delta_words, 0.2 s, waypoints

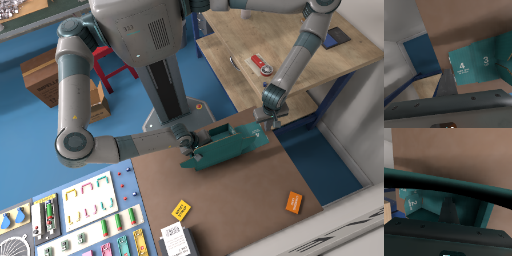R -35 983 399, 39 91 13, -86 41 -30, 0. L 227 974 491, 7 100 1, -98 7 -20, 0. Base. Camera 999, -11 88 46, 99 12 0

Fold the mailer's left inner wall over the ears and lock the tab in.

R down 8 away 1 tipaway 0 L right 1 down 12 near 3 tipaway 0 open 1 B500500500
